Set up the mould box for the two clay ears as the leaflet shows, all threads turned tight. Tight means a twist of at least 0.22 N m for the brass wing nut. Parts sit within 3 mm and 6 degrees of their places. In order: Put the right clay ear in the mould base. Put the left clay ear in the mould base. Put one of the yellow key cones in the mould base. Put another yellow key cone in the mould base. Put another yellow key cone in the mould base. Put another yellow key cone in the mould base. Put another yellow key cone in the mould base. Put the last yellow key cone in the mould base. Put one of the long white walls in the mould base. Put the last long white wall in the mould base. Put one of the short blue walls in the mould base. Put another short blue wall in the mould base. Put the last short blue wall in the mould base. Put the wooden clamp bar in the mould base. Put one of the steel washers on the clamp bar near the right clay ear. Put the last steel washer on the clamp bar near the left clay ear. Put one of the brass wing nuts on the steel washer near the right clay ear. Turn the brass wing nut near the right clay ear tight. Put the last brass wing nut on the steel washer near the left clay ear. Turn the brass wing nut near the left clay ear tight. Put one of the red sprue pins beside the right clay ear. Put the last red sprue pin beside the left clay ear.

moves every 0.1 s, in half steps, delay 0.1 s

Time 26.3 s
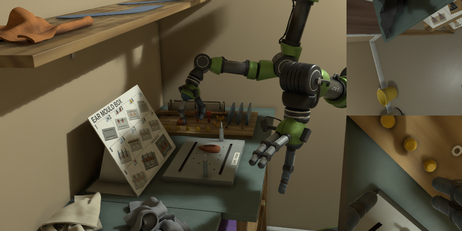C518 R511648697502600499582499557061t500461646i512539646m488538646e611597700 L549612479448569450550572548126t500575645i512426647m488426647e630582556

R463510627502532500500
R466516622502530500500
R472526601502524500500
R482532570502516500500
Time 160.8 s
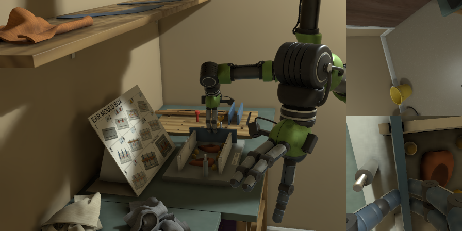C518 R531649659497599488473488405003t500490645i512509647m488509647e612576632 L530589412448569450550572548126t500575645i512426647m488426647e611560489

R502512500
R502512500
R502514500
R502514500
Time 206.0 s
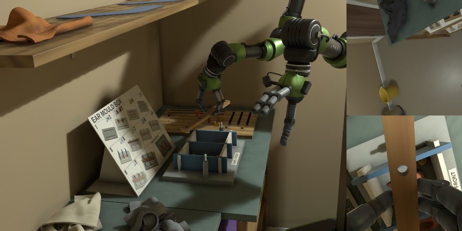C518 R530629653505600498587495450020t500482644i512519646m488519646e612570697 L554589499448569450550572548126t500575645i512426647m488426647e635560576

R511544411498464500500
R509550443498478502500
R505538474498488502500
R503522493
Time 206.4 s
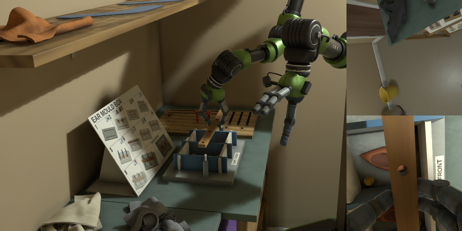C518 R531635636506600499595494471020t500482644i512519646m488519646e608567690 L554589499448569450550572548126t500575645i512426647m488426647e635560576

hold
hold
hold
hold
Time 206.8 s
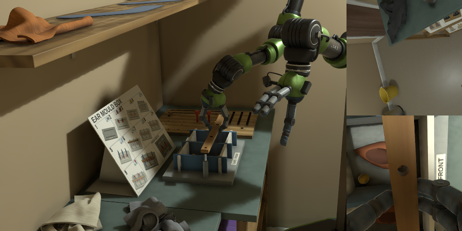C518 R532638635505600499596494473020t500482644i512519646m488519646e608567689 L554589499448569450550572548126t500575645i512426647m488426647e635560576

Rt500524489i500478491m500478491
hold
R501498504
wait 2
R499498504
hold
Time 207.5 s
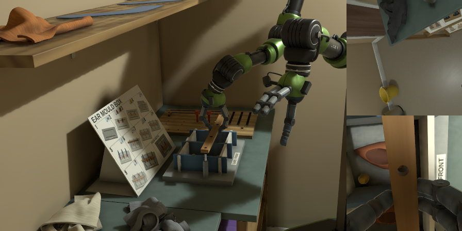C518 R532638635505600498596495473020t500482645i512519646m488519646e608567689 L554589499448569450550572548126t500575645i512426647m488426647e635560576

hold
hold
hold
R500504502496500497500
R500508502495500495500
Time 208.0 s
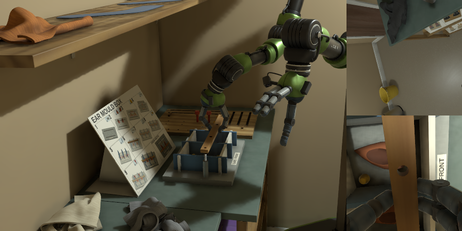C518 R531638635505600499596494473020t500482645i512519646m488519646e608567689 L554589499448569450550572548126t500575645i512426647m488426647e635560576

R500512502
R500512502
R502512502
R502512502
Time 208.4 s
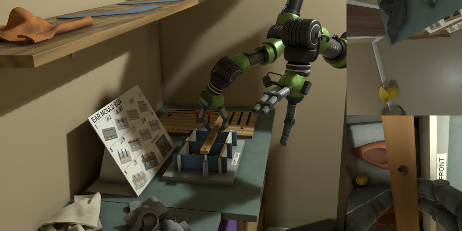C518 R531640635508600496596492473020t500482645i512519646m488519646e607566689 L554589499448569450550572548126t500575645i512426647m488426647e635560576

R502512502
R502512502
R504512503
R502512502
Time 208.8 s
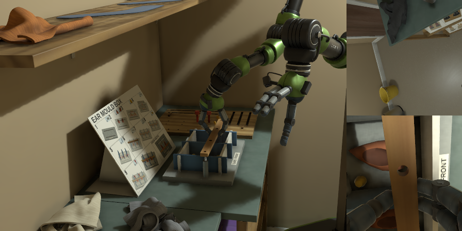C518 R531643635508600496596492473020t500482645i512519646m488519646e607566689 L554589499448569450550572548126t500575645i512426647m488426647e635560576

R502512502
R502512502
R502512502
R502512502
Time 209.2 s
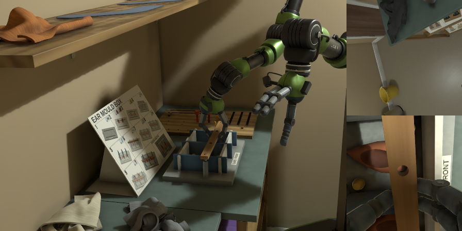C518 R531645635508600497596492473020t500482645i512519646m488519646e606566688 L554589499448569450550572548126t500575645i512426647m488426647e635560576

R502512502
R502510502
hold
hold
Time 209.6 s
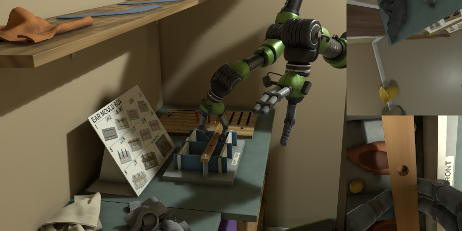C518 R531647635508600496596492473020t500482645i512519646m488519646e606565688 L554589499448569450550572548126t500575645i512426647m488426647e635560576

hold
Rt500516494i500485495m500485494
Rt500504499i500496499m500496499
Rt500499500i500501500m500501500
Rt500498500i500502500m500502500
Rt500497500i500503500m500503500
Rt500495500i500505500m500505500
Rt500494500i500505500
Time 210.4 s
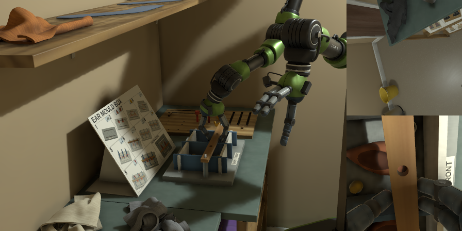C518 R531648635508600496596492473025t500480645i512521647m488521647e606565688 L554589499448569450550572548126t500575645i512426647m488426647e635560576

Ri500503500
hold
hold
R502494502
R502480502
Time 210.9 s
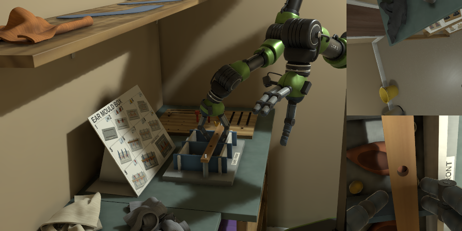C518 R531648635508600496596492473036t500473645i512526647m488526647e606565688 L554589499448569450550572548126t500575645i512426647m488426647e635560576

R503460505
R510436510
R523426519
R542440535
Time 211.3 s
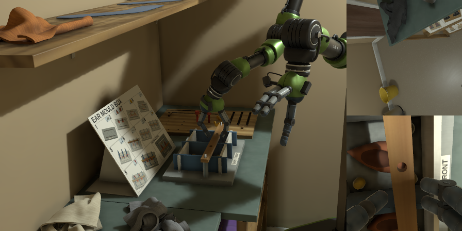C518 R531644635507600496596492473036t500473645i512526647m488526647e607566689 L554589499448569450550572548126t500575645i512426647m488426647e635560576

R555464543
R551494541
R537512530
R519514518
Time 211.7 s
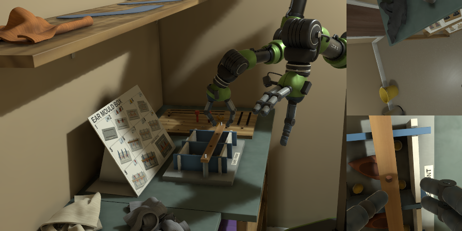C518 R539635640507600496596492473036t500473645i512526647m488526647e616571696 L554589499448569450550572548126t500575645i512426647m488426647e635560576

hold
hold
R502500502
hold
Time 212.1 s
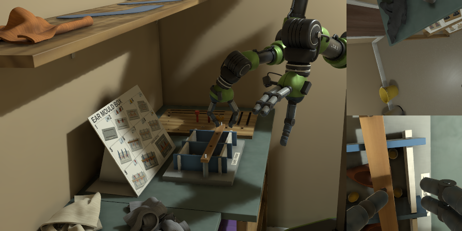C518 R541637642507600496596492473036t500473645i512526647m488526647e617572698 L554589499448569450550572548126t500575645i512426647m488426647e635560576

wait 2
Rt500499501i500501500m500501500
Rt500490503i500510502m500510502
Rt500476505i500523504m500526504
Rt500461501i500538501m500535501
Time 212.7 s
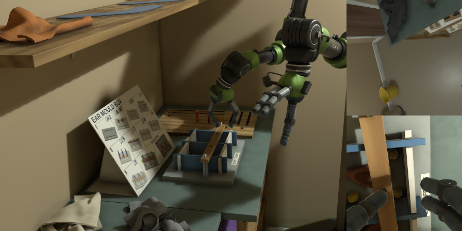C518 R541637642508600496596492473040t500471646i512528647m488528647e617572698 L554589499448569450550572548126t500575645i512426647m488426647e635560576

Rt500462497i500537498m500534498
Rm500525496
Rt500488497i500513497m500515497
hold
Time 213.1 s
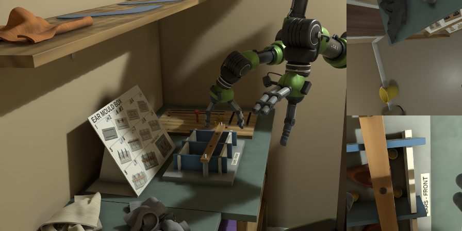C518 R541637642508600496596492473122t500429647i512569648m488567648e617572698 L554589499448569450550572548126t500575645i512426647m488426647e635560576

hold
R498498520t500506500i500495500m500495500
R492498541500502500500t500512500i500489500m500488500
R488498563502504502500t500511500i500489500
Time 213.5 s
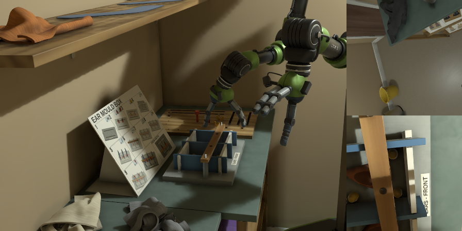C518 R541637643508600496596492473126t500426646i512572647m488572647e618572698 L554589499448569450550572548126t500575645i512426647m488426647e635560576

R485498575502506502500t500510499i500490499m500490499
R484500582502506502500t500511499i500490499m500490499
R484500584502506502500t500511500i500490500m500489500
R484500584502506502500t500512500i500488500m500488500
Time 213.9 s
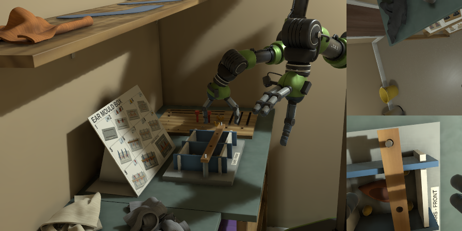C518 R539637652507600497595493471103t500439646i512559647m488559647e620573703 L554589499448569450550572548126t500575645i512426647m488426647e635560576

R484500584501506504500t500512497i500488498m500488497
R484498584t500512493i500489494m500488493
R484498584502504502500t500513487i500488487m500487487
R484498584502506502500t500513487i500488486m500488487
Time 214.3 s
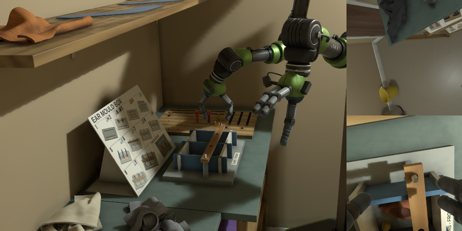C518 R535637667505600497594494468069t500456643i512543645m488542644e623575708 L554589499448569450550572548126t500575645i512426647m488426647e635560576

R482500584502506502500t500511491i500489490m500489491
R482500584502506502500t500511496i500489496m500490496
R484502584504506503500t500509499i500490499m500491499
R484504584t500513499i500487499m500487499
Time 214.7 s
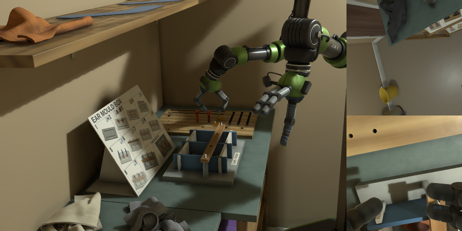C518 R532637681504600497593495465040t500471630i512528631m488528631e625575712 L554589499448569450550572548126t500575645i512426647m488426647e635560576

R484506584501506504500t500503498i500498499m500498499
R484512582501506504500t500509495i500494497m500494497
R484518582t500502500i500498500m500498500
R485526579504504503500t500507498i500494499m500494499
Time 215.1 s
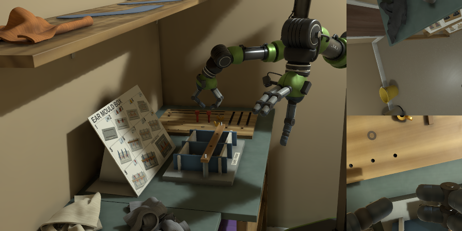C518 R530638693503600498592497462023t500480629i512520630m488520630e627576714 L554589499448569450550572548126t500575645i512426647m488426647e635560576

R485534575502506502500t500500502i500499501m500499501
R487546567t500503499i500498499m500498499
R489554559502504502500t500508496i500494497m500494497
R491566547t500501500i500499500m500499500
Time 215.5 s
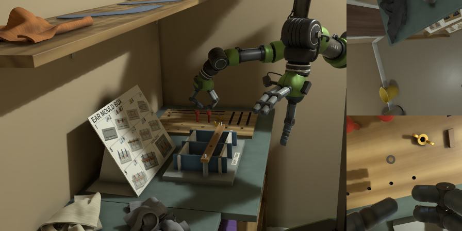C518 R526644707501600499591498459014t500485628i512516630m488516630e626576716 L554589499448569450550572548126t500575645i512426647m488426647e635560576

R495570536502502502500t500503499i500497500m500497500
R498568522t500494504i500502503m500503503
R500558512i500502502m500502502
R501538506
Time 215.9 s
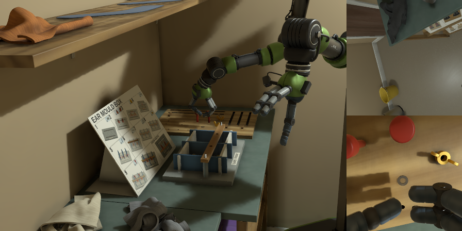C518 R525655714501600499591499458008t500488627i512513629m488513629e623575716 L554589499448569450550572548126t500575645i512426647m488426647e635560576

hold
hold
hold
hold
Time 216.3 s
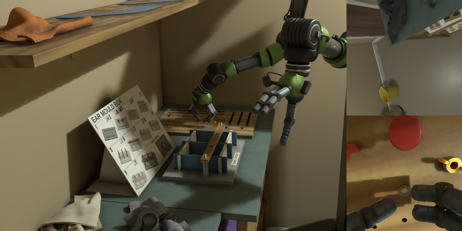C518 R525660714500600500591500458014t500484629i512515631m488515631e622575716 L554589499448569450550572548126t500575645i512426647m488426647e635560576

R502502500
R500506498
R501510496502500500500
R500510498
R502512498
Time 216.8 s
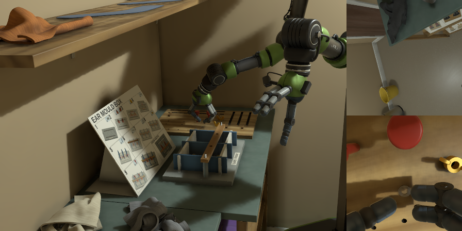C518 R525661714500600500591500458014t500484629i512515631m488515631e621575716 L554589499448569450550572548126t500575645i512426647m488426647e635560576

R502512500
R502512502
R502512502
R502512502
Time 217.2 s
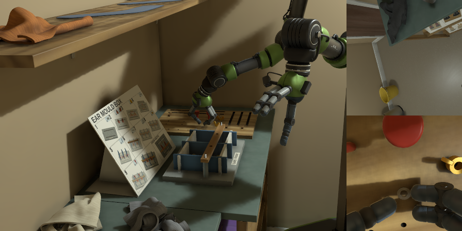C518 R525663714500600501591500458014t500484629i512515631m488515631e620575716 L554589499448569450550572548126t500575645i512426647m488426647e635560576

R502512500
R502512500
R502512500
R502510502
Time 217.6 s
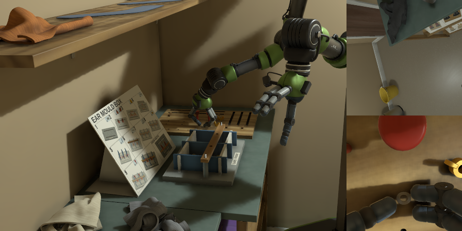C518 R525665714500600501591500458014t500484629i512515631m488515631e619574716 L554589499448569450550572548126t500575645i512426647m488426647e635560576

hold
hold
hold
Rt500504501i500495500m500495500
hold
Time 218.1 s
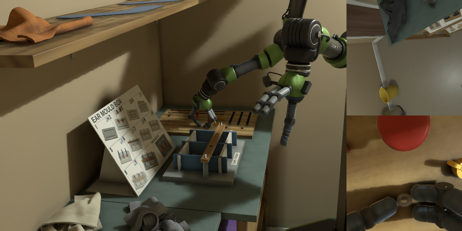C518 R525666714500600501591500458013t500484629i512515631m488515631e619574716 L554589499448569450550572548126t500575645i512426647m488426647e635559576

R504504501t500504501i500495500m500495500
Rt500504501i500495500m500495500
Rt500504501i500495500m500495500
Rt500504501i500495500m500495500
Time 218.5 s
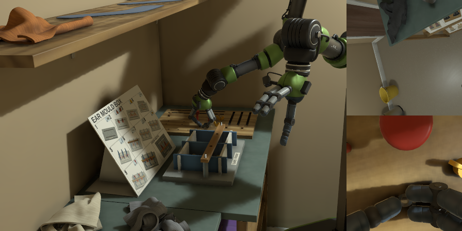C518 R524666714500600501591501458003t500489629i512509631m488509631e619574716 L554589499448569450550572548126t500575645i512426647m488426647e635559576

R506504501t500501499i500499499m500499499
Rt500503497i500498497m500497497
Ri500499498
Rt500504498i500498499m500496498
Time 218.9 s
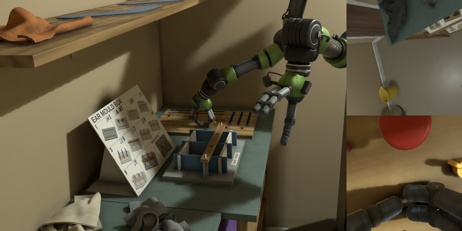C518 R524666714500600501591501458002t500490629i512508631m488509631e619574716 L554589499448569450550572548126t500575645i512426647m488426647e635560576

hold
hold
R504498501500502500500
R504492501
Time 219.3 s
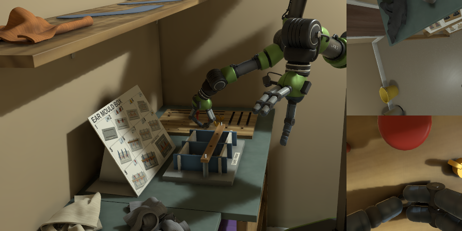C518 R524666714500600501591500458002t500490629i512508631m488509631e619574716 L554589499448569450550572548126t500575645i512426647m488426647e635560576

R504474501
R502452500
R506424491500506500500
R510402480500514500500
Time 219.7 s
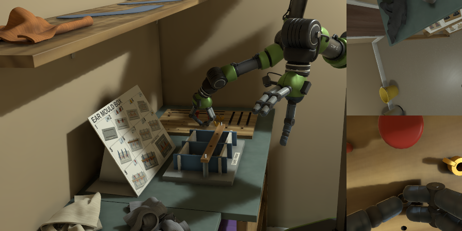C518 R525663714500600501590501457002t500490629i512508631m488509631e621575716 L554589499448569450550572548126t500575645i512426647m488426647e635560576

R517394454500530500500
R525400434500544500500
R531422412498556500500
R534444401498564500500
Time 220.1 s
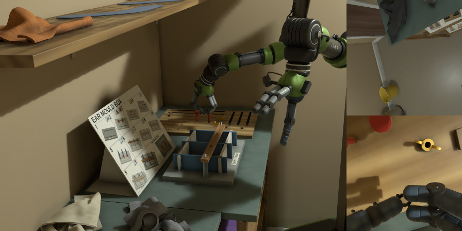C518 R527647708499600501584501445002t500490629i512508631m488508631e625575715 L554589499448569450550572548126t500575645i512426647m488426647e635560576

R535466395498568500500
R537482393500570498500
R537492393500570498500
R537498393500570498500
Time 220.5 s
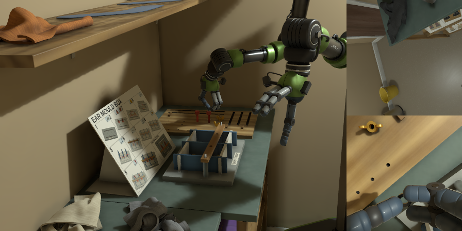C518 R533640691499600500558500419002t500490629i512508631m488508631e622575711 L554589499448569450550572548126t500575645i512426647m488426647e635559576

R536502397500568498500
R535506403500564498500
R529514424498550498500
R521518447498536500500
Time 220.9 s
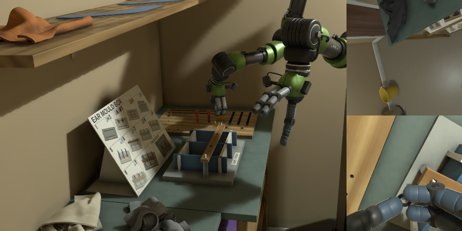C518 R538640673500600500523500403002t500490629i512508631m488508631e615572703 L554589499448569450550572548126t500575645i512426647m488426647e635560576

R512516472
hold
hold
R502500502
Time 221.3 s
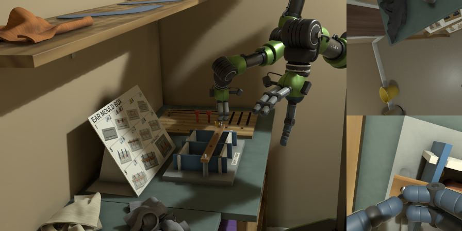C518 R541642666500600500507500400002t500490629i512508631m488508631e612570698 L554589499448569450550572548126t500575645i512426647m488426647e635560576

hold
hold
R502500502
R499504504500500498500
R499506504
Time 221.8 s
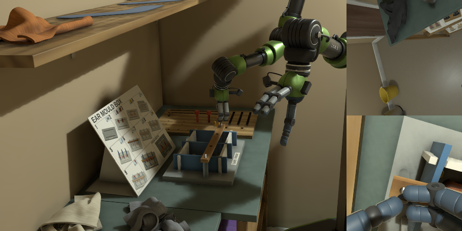C518 R541643666500600500507500400002t500490629i512508631m488508631e612570698 L554589499448569450550572548126t500575645i512426647m488426647e635560576

R497508504
R499510504
R502510502
R502510502
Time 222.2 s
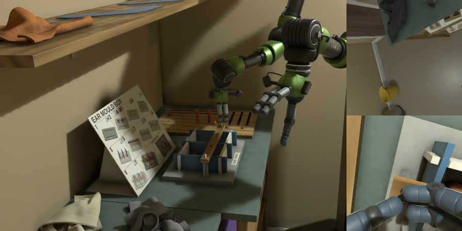C518 R540644666501600500507500400002t500490629i512508631m488508631e611570698 L554589499448569450550572548126t500575645i512426647m488426647e635560576

R502510502
R501508504
hold
hold
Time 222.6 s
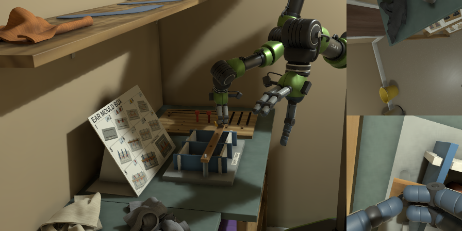C518 R540646666501600500507500400002t500490629i512508631m488509631e610570698 L554589499448569450550572548126t500575645i512426647m488426647e635560576

hold
Rt500502499i500499500m500498499
Rt500499500i500499500m500499500
Rt500498500i500502500m500502500
Rt500497500i500503500m500503500
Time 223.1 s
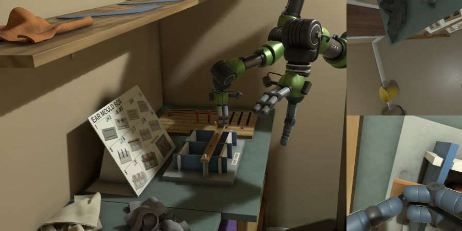C518 R540646666501600500507500400002t500490629i512508631m488509631e610570698 L554589499448569450550572548126t500575645i512426647m488426647e635560576

Rt500496500i500505500m500505500
R502500502t500496500i500506500m500506500
Rm500504500
hold
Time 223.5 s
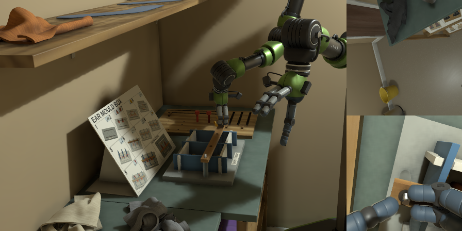C518 R540646667501600500507500400012t500485629i512513631m488514631e610570698 L554589499448569450550572548126t500575645i512426647m488426647e635560576

hold
Rm500500499
R502492502499500504500
R501478504496502509500
R503472515493510517500
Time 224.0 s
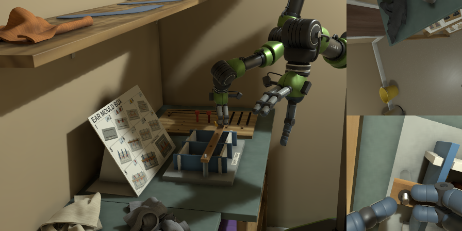C518 R540646666500600500507500400014t500484629i512515631m488515630e610570698 L554589499448569450550572548126t500575645i512426647m488426647e635560576

R502472531488526522500
R503480549483544525500
R498486561481556525500
R497490567481562523500
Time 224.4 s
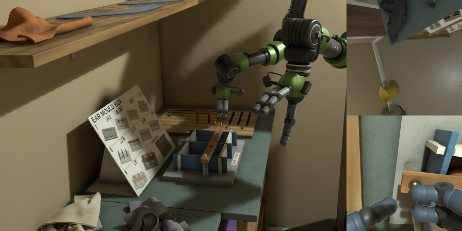C518 R540641671487599494492493401014t500484629i512515631m488515630e617573703 L554589499448569450550572548126t500575645i512426647m488426647e635560576

R497494569480564519500
R498496571481566515500
R498498573481566513500
R498498573482566509500
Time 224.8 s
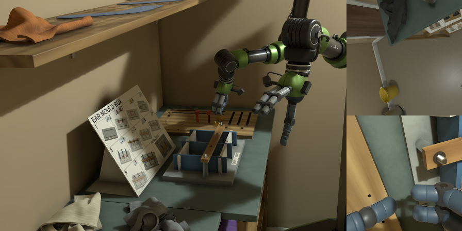C518 R539641682473596490458479412014t500484629i512515631m488515630e623575710 L554589499448569450550572548126t500575645i512426647m488426647e635560576

R496498573480568506500
R496498573481568504500
R496500573481568504500
R496500573481568502500
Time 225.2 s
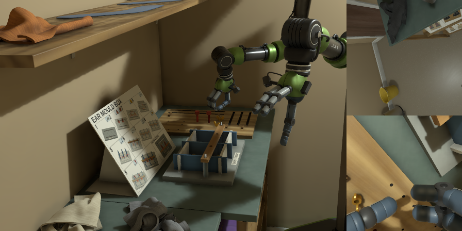C518 R538640694466594492429469437014t500484629i512515631m488515630e627576714 L554589499448569450550572548126t500575645i512426647m488426647e635560576

R496500575482568500500
R496500575482568499500
R496500575482568499500
R496502573482566499500
